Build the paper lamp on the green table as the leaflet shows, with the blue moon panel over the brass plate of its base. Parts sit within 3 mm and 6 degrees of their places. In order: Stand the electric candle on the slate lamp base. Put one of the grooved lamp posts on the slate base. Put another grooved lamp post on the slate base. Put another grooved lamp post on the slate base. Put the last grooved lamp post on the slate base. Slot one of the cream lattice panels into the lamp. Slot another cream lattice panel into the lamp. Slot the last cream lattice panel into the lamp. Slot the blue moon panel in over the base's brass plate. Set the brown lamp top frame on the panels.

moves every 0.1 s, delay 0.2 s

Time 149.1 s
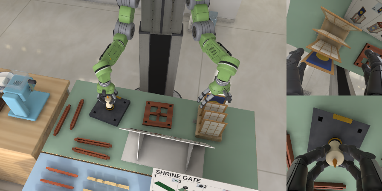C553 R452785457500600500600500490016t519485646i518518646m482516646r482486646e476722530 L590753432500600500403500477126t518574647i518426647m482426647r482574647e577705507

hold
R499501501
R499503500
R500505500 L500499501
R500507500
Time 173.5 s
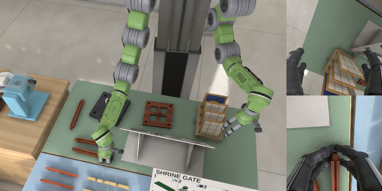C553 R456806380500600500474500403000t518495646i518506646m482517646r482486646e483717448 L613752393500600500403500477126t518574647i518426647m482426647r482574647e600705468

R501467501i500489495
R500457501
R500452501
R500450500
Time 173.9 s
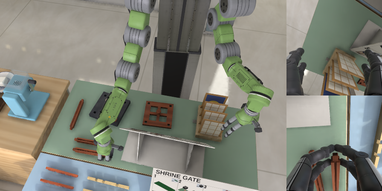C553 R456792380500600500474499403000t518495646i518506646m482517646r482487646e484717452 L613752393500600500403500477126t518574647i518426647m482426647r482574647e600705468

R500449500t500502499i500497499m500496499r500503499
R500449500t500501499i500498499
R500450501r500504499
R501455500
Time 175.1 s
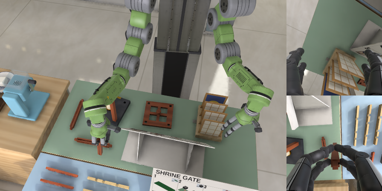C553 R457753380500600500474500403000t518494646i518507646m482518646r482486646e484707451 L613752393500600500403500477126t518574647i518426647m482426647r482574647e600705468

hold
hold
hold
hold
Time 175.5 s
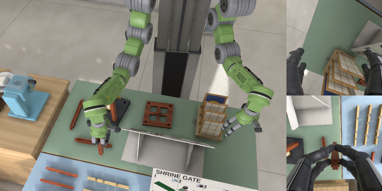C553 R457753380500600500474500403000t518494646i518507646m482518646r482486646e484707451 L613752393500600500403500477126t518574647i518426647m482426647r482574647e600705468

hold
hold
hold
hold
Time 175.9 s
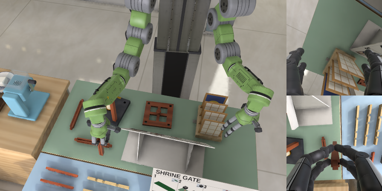C553 R457753380500600500474500403000t518494646i518507646m482518646r482486646e483707451 L613752393500600500403500477126t518574647i518426647m482426647r482574647e600705468

Ri500497499
hold
Rt500503500i500496499
hold
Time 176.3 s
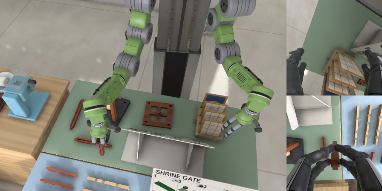C553 R457753380500600500474500403000t518494646i518507646m482518646r482486646e484707451 L613752393500600500403500477126t518574647i518426647m482426647r482574647e600705468

Rt500503499
hold
hold
hold
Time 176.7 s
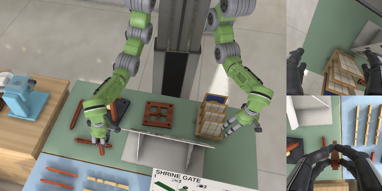C553 R457753380500600500474500403000t518495646i518507646m482518646r482486646e483707451 L613752393500600500403500477126t518574647i518426647m482426647r482574647e600705468

R499499503500498500500
R498498505500495500500t500502499i500497499
R497498509500491500500
R496498513500487500500
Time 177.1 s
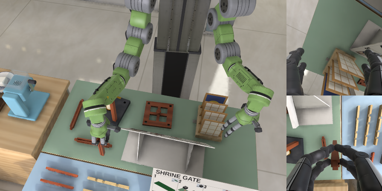C553 R456753381500600500477500403000t518495646i518507646m482518646r482486646e483707451 L613752393500600500403500477126t518574647i518426647m482426647r482574647e600705468

R494497517500483500500
R492496521500478500500
R490496526500473500500i500496498
R488497529500469500500
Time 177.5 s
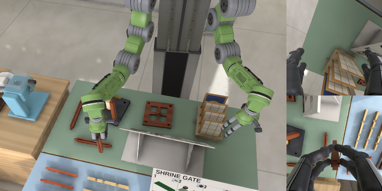C553 R454752386500600500499500400000t518494646i518507646m482518646r482485646e484707455 L613752393500600500403500477126t518574647i518426647m482426647r482574647e600705468

R487497531501467500500
R487497531501466500500
R487497531501465500500
R487498532500465500500i500497499
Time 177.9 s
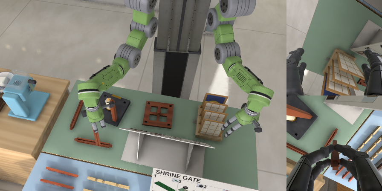C553 R448750399500600500545500410000t518494646i518507646m482518646r482486646e484706464 L613752393500600500403500477126t518574647i518426647m482426647r482574647e600705468

R487498532500465500500
R487498532501465500500
R486499532501465500500
R486500532501465500500
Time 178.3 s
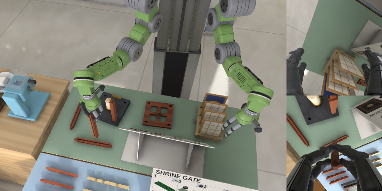C553 R441749414500600499587499451000t518494646i518507646m482518646r482485646e487703475 L613752393500600500403500477126t518574647i518426647m482426647r482574647e600705468

R486500532501465501500
R487500532500465501500e505498513
R487501532500465500500e504502511
R487501532501465500500e503504509
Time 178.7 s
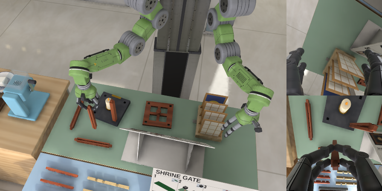C553 R436750426500600500600500496000t518494646i518507646m482518646r482485646e488701480 L612752393500600500403500477126t518574647i518426647m482426647r482574647e600705468

R487502531501464500500e503502508
R487503529500465500500e503501507
R489503525500466501500e502501505
R491503522500468501500e502504504 Le500499500
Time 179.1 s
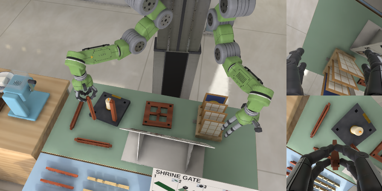C553 R430751440501600500588500547000t518494646i518507646m482518646r482485646e490702485 L613752393500600500403500477126t518574647i518426647m482426647r482574647e600705468

R493503518500471500500e501503503
R494503514501475500500e500500502
R497503509501481501500e501498501
R499502505500485501500e501499501
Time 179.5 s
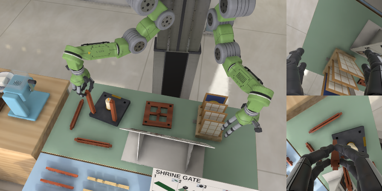C553 R426752449500600500554500584000t518494646i518507646m482518646r482485646e491703487 L613752393500600500403500477126t518574647i518426647m482426647r482574647e600705468

R500501503500490500500
R500501502500494500500
hold
hold
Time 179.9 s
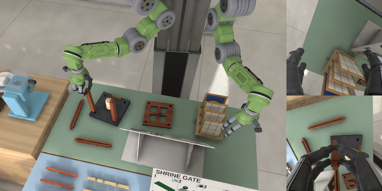C553 R425753450500600500540500592000t518494646i518507646m482518646r482485646e491703487 L613752393500600500403500477126t518574647i518426647m482426647r482574647e600705468

hold
hold
hold
hold
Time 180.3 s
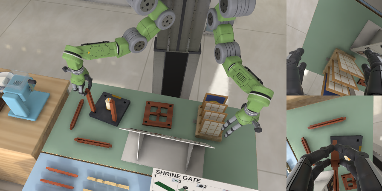C553 R425753450500600500539500592000t518494646i518507646m482518646r482485646e491703487 L612752393500600500403500477126t518574647i518426647m482426647r482574647e600705468

R501500501
hold
R501501501
R502501502
R502501502
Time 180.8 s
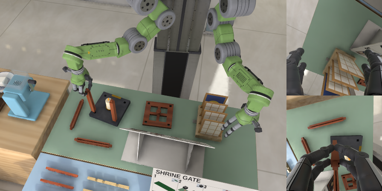C553 R425754450500600500539500592000t518494646i518507646m482518646r482485646e492703487 L612752393500600500403500477126t518574647i518426647m482426647r482574647e600705468

hold
R501501501
R501503501
R501504501
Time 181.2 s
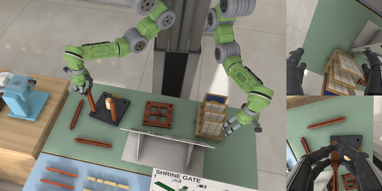C553 R426754450500600500539500592000t518494646i518507646m482518646r482485646e492703488 L613752393500600500403500477126t518574647i518426647m482426647r482574647e600705468

R501505501
R501507501
R502507500
R503505500
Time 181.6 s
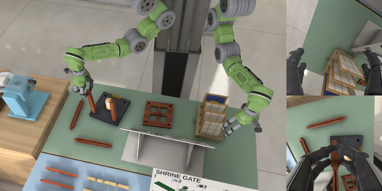C553 R426757450500600500539500592000t518494646i518507646m482518646r482485646e492705488 L613752393500600500403500477126t518574647i518426647m482426647r482574647e600705468

R503504500
R503503500
hold
hold
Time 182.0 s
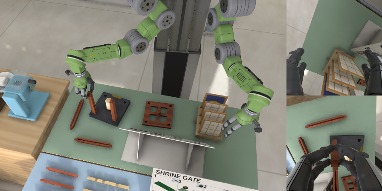C553 R427759450500600500539500592000t518494646i518507646m482518646r482485646e493706488 L612752393500600500403500477126t518574647i518426647m482426647r482574647e600705468

hold
Rt500501499i500498499m500496499r500503499
Rt500493500i500506500m500500499r500498500
Rt500485500i500514500m500505500r500493500
Rt500483500i500516500m500506500r500491500
Ri500512501m500506501
hold
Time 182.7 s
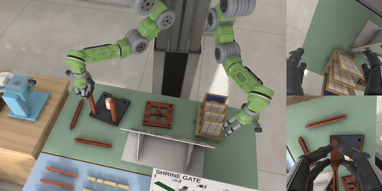C553 R427759450500600500539500592014t518485646i518515646m482520646r482482646e493706488 L613752393500600500403500477126t518574647i518426647m482426647r482574647e600705468

Rm500501500
Ri500501500
Rt500500501
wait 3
R500495501
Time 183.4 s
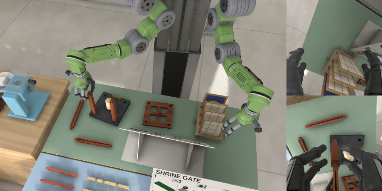C553 R427759450500600500539500592032t518476647i518524647m482524646r482476646e493706488 L613752393500600500403500477126t518574647i518426647m482426647r482574647e600705468

R500490501500499500500
R500482501
R500476498500499500500
R497476491500498500500e490494493
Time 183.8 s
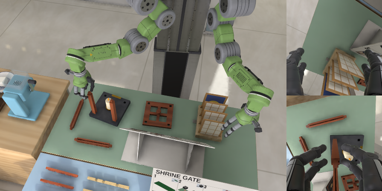C553 R427755450500600500538500592032t518476647i518524647m482524646r482476646e493704488 L612752393500600500403500477126t518574647i518426647m482426647r482574647e600705468

R493480483500496499500e484495489
R489492475500496499500e479498484 Le500499500
R485505468500496500500
R483521464500496500500
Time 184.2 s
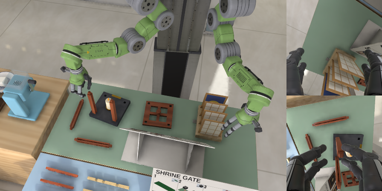C553 R425747444500600500534500594032t518476647i518524647m482524646r482476646e489702485 L613752393500600499403500477126t518574647i518426647m482426647r482574647e600705468

R483533462499495500500
R484542464499495501500
R486546467499496501500
R488549470498496501500
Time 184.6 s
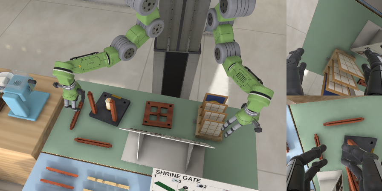C553 R417761426501600501527498596032t518476647i518524647m482524646r482476646e476706473 L612752393500600499403500477126t518574647i518426647m482426647r482574647e600705468

R490550472498496501500
R492550475498497501500
R494548478498497502500
R496541483498498502500
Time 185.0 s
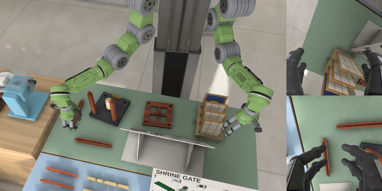C553 R412782413502600502521498598032t518476647i518524647m482524646r482476646e468710463 L612752393500600499403500477126t518574647i518426647m482426647r482574647e600705468

R498531487498499501500e490497487
R499521492498499501500
R500512497
R501506500
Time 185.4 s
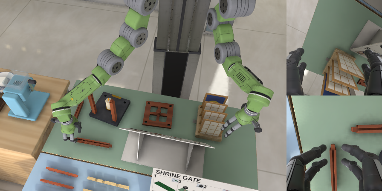C553 R410796407501600501519499598032t518476647i518524647m482524646r482476646e464710458 L612752393500600500403500477126t518574647i518426647m482426647r482574647e600705468

hold
hold
hold
R500503502
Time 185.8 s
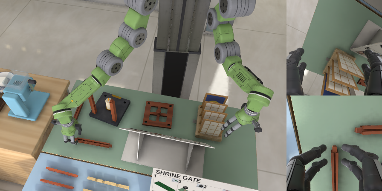C553 R410798406501600500519500598032t518476647i518524647m482524646r482476646e463710457 L612752393500600500403500477126t518574647i518426647m482426647r482574647e600705468

R499507502500501501500
R499512502
R500516501t500504500i500497500m500498500r500502500
R500514502t500506500i500495500m500496500r500505500
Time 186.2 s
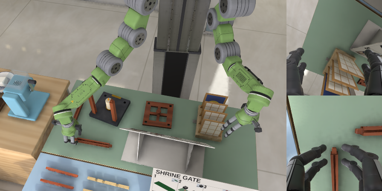C553 R410801407500600500519500598032t518476647i518524647m482524646r482476646e462710457 L612752393500600500403500477126t518574647i518426647m482426647r482574647e600705468

R500509501t500506500i500495500m500496500
Rt500506500i500495500m500496500r500505500
Rt500506500i500495500m500496500r500505500
Rt500506500i500495500m500496500r500505500
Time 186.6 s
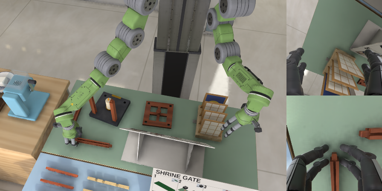C553 R409806407500600500520500598021t518482647i518519647m482520646r482481646e460710455 L612752393500600500403500477126t518574647i518426647m482426647r482574647e600705468

Rt500506499i500495500m500496500r500505500
Rt500506500i500495500m500496500r500505500
Rt500505500i500495500m500501500r500499500
Rt500505500i500495500r500499500
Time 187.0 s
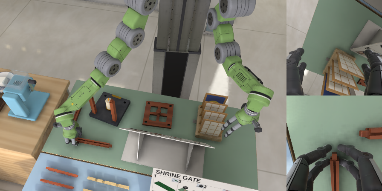C553 R409806407500600500520500598009t518489647i518514647m482517647r482484647e460710455 L612752393500600500403500477126t518574647i518426647m482426647r482574647e600705468

Rt500505500i500495500
Ri500495500
Ri500495500
Rt500504498i500494497m500494498r500507498
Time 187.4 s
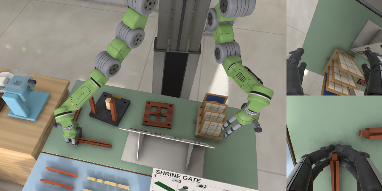C553 R409806407500600500520500598000t518495647i518509647m482518647r482483647e460710455 L612752393500600500403500477126t518574647i518426647m482426647r482574647e600705468

Rt500508496i500489495m500488496r500512496
Rt500510495i500485493m500485495r500516494
R501495501
R501488501
R501477501i500487494
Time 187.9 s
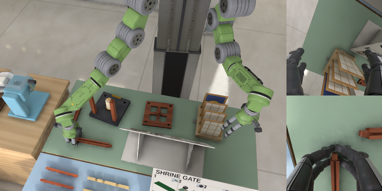C553 R410806407500600500520500598000t518496646i518507647m482517646r482486646e461710455 L612752393500600500403500477126t518574647i518426647m482426647r482574647e600705468

R501466501
R501457501
R501451500
R501450500
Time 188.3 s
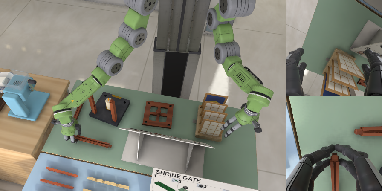C553 R410797407499600500520501598000t518496646i518507647m482516646r482486646e464711458 L612752393500600500403500477126t518574647i518426647m482426647r482574647e600705468

R500449500
R500449500t500503499i500495498m500495499r500505499
R500449500i500496498
R501455501t500503498
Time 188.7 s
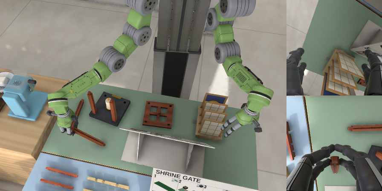C553 R410773407499600499520501598000t518496646i518507647m482516646r482486646e466705460 L612752393500600500403500477126t518574647i518426647m482426647r482574647e600705468

R501461501t500503498
R501473501
R501483501i500496498
R501492501
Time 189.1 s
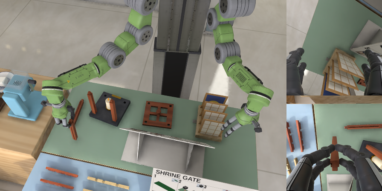C553 R410755407499600499520501598000t518495646i518508647m482517647r482485647e466699460 L612752393500600500403500477126t518574647i518426647m482426647r482574647e600705468

Rt500502499
hold
hold
hold
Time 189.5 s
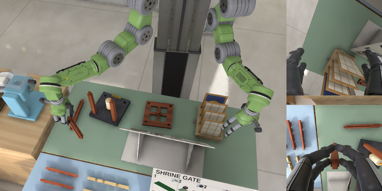C553 R410753407500600500520500598000t518495646i518508646m482517647r482485647e466698460 L612752393500600500403500477126t518574647i518426647m482426647r482574647e600705468

hold
hold
hold
hold
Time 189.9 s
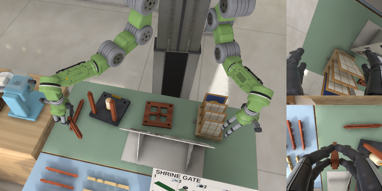C553 R410753407500600500520500598000t518495646i518508646m482517647r482485647e466698460 L612752393500600500403500477126t518574647i518426647m482426647r482574647e600705468

hold
hold
hold
hold
